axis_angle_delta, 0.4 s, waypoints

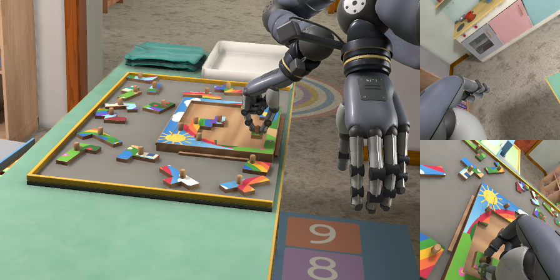R 312 -182 76, -1 -2 -100, 88 -47 0, 1, tips 15 36 124, 16 60 125, 6 43 71, -10 40 63, -21 39 57. L 359 430 231, 0 0 -100, -17 -99 0, 96, tips 15 12 123, 21 -106 124, 4 -106 125, -13 -107 122, -28 -104 102. Base. Camera 707 1186 595, -19 -91 -37, -98 19 5

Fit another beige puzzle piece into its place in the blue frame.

right position: 0.0 0.1 -0.2; rotation: -0.20 0.57 -0.80 0.9; gripper: 0.0; thumb: 0.0 0.2 -0.1; index: 0.0 -0.1 0.0; middle: 0.0 0.0 0.0; ring: 0.0 0.0 0.0; little: -0.1 0.0 0.0
left position: 0.0 0.0 0.0
